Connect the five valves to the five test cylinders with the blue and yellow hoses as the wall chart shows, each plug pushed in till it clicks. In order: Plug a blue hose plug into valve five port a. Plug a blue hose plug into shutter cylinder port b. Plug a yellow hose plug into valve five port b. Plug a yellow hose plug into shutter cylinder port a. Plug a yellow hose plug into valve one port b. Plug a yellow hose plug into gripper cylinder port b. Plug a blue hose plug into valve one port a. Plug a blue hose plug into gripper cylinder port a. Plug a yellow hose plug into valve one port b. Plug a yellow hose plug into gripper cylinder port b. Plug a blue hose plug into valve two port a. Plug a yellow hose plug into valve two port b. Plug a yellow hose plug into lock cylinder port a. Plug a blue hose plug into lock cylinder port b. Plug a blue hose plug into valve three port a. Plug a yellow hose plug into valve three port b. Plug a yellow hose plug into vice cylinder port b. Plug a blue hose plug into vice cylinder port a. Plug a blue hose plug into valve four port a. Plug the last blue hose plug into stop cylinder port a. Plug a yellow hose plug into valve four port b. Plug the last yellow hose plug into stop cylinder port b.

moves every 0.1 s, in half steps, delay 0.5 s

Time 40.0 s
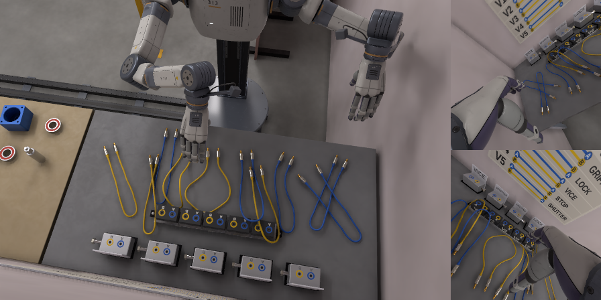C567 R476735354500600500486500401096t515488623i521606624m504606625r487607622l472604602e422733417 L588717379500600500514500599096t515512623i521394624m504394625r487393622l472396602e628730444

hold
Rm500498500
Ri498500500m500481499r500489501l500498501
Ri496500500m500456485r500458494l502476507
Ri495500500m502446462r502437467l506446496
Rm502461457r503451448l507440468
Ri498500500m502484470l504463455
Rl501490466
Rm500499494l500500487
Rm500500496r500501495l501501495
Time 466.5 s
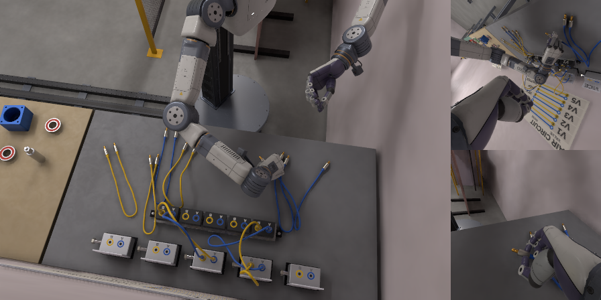C567 R529789356486595529584496553001t517535605i519557608m506545563r490541557l479541551e457743380 L563714372485497401586450489000t514454622i522449626m504451625r487449622l472447609e621691491

R447474486496500460500
R449478486496500462500
R449480486496500462500t501510495e457470518
R451482484496498460500t501511494i502489494e467486520
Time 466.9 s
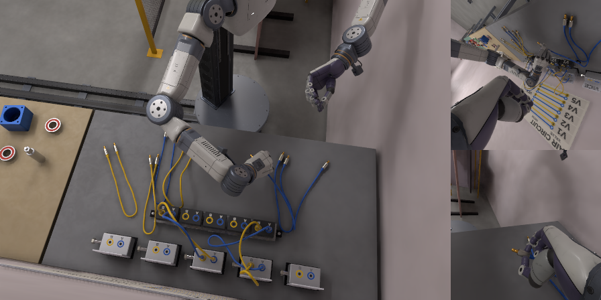C567 R519779353504596527582481554002t518535606i518557608m506545562r490542556l478542551e445737382 L563714372485497401586450489000t514454622i522449626m504451625r487449622l472447609e621691491

R453484484496498460500t501511495e479514521
R455488486496498460500e489548527
R455490486492502466500t502514493i503487492e489550529
R457490486489508476500t502516492i503485491
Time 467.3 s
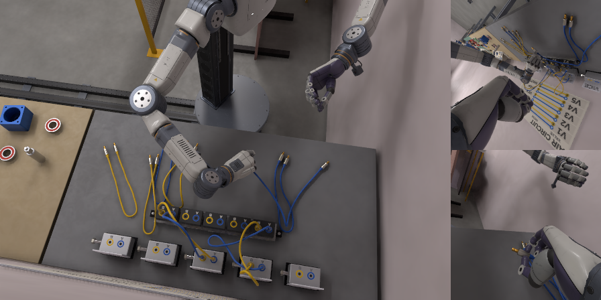C567 R510773351531592524573461555002t518535606i518557608m506545562r490543556l478542551e433731386 L563714372485497401586450489000t514454622i522449626m504451625r487449622l472447609e621691491

R459488488483514487500t503518490i504483489
R461488490478520497500t502514493i503487492
R463488488472524505500t501510496i502490495l500500499
R463488486470526507500
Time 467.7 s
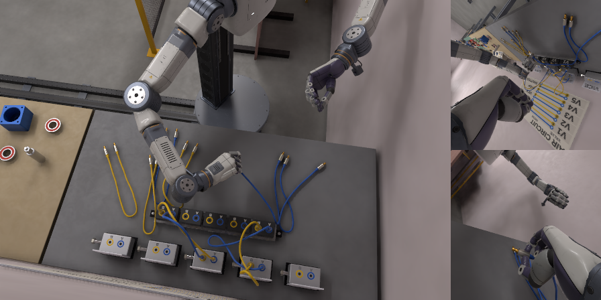C567 R501769347555580521559444558001t518535606i518557608m506545562r490543556l478542551e428733390 L563714372485497401586450489000t514454622i522449626m504451625r487449622l472447609e621691491

R465488484470528507500t501510495
R465492482472528505500
R467492479472526505500
R469492475472526505500e480514543
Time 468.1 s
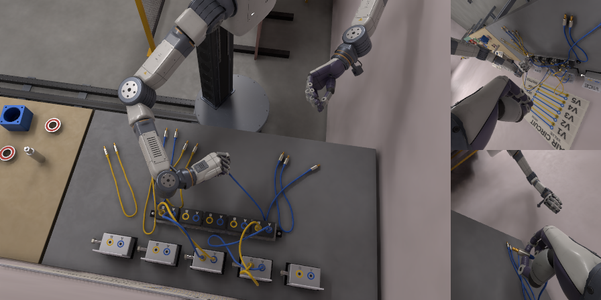C567 R493767344563578504562447558001t518535606i518557608m506545562r490543556l478542551e422737398 L563714372485497401586450489000t514454622i522449626m504451625r487449622l472447609e621691491

R475494471470528507500
R480496467470528507500
R488498464470528505500
R500498462472526505500
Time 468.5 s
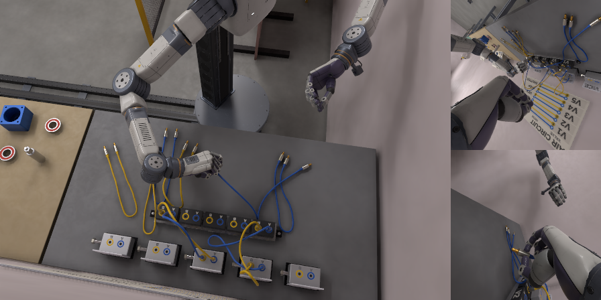C567 R485765339557578476575462554001t518535606i520557608m506545562r490544555l478542550e415741408 L563714372485497401586450489000t514454622i522449626m504451625r487449622l472447609e621691491

R512498461472528505500t502512493i501488492l501500501
R524498461470528507500t503511494i501489493
R532498462470528507500t503513493i501487492e498502504
R540498466470526505500t503515492i502485491e498494498
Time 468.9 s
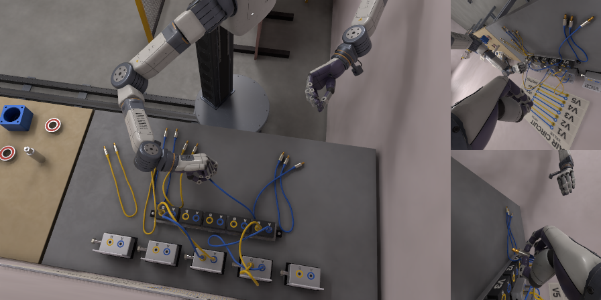C567 R480763332546574450586476545001t517535606i520557608m506545562r490544555l478542550e411744416 L563714372485497401586450489000t514454622i522449626m504451625r487449622l472447609e621691491

R546500466470528505500t503518490i502483489e500488490
R550502466470528505500t503520488i502481487e503484480
R557502467472526505500t504521487i504480486e515494469
R565502467474522505500e538528464
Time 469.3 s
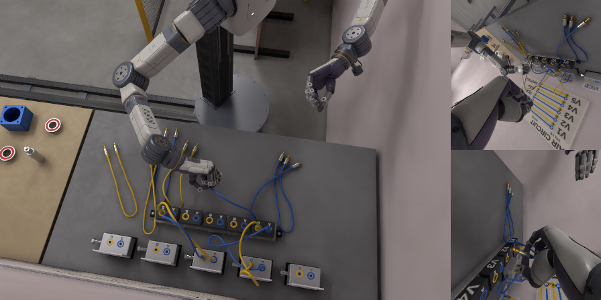C567 R483763323531563429594488531001t518535605i520557608m506545562r490544555l478542551e411747419 L563714372485497401586450489000t514454622i522449626m504451625r487449622l472447609e621691491

R576502460480518503500
R588506452488510501500
R586518454
R566540465
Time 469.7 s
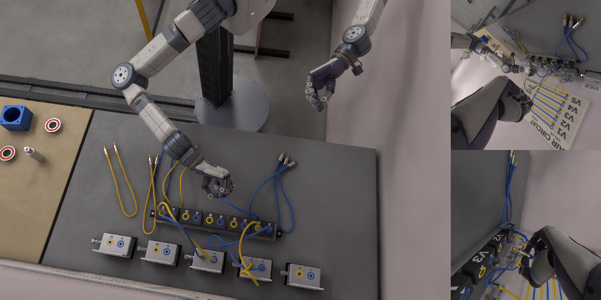C567 R491762315513548413599497513001t518535605i519557608m506545562r490544556l478542551e411744417 L563714372485497401586450489000t514454622i522449626m504451625r487449622l472447609e621691491

R537554474
R505548474
R487530471
R481514471t503518490i504483489
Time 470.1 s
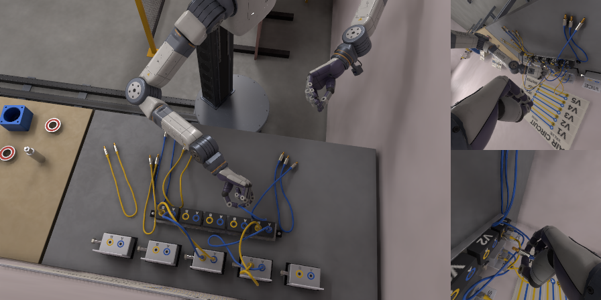C567 R504762308503538407600500503001t518536605i519557608m506545562r490544556l478542551e422752408 L563714372485497401586450489000t514454622i522449626m504451625r487449622l472447609e621691491

R485504479t502513493i502486492m500500499r500500499l500500499 Lt504479489
R492500490t502509496i502490495
R498500498
Rl500500501
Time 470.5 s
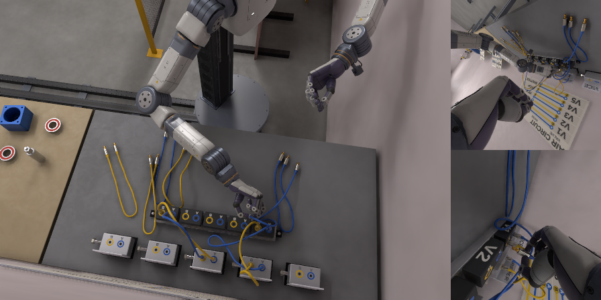C567 R513772300503537407600500503001t518536605i519557608m506545562r490544556l478542551e431755402 L563714372485497401586450489000t514454622i522449626m504451625r487449622l472447609e621691491

hold
R500500498
R495504488502500492500
R491508478501500484500
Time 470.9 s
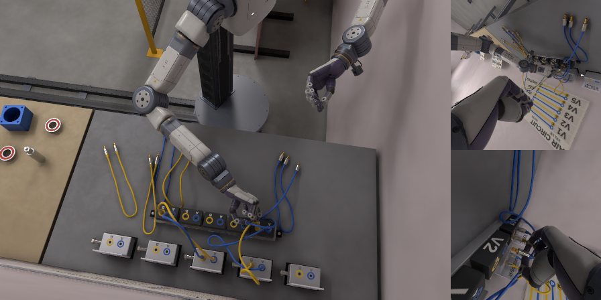C567 R510772297503537407600500503001t518535606i519557608m506545562r490543555l478542550e429751400 L563714372485497401586450489000t514454622i522449626m504451625r487449622l472447609e621691491

R491510480t500510495i502489494m500500501r500500501
R494510492500502494500
R498510500
R500512502
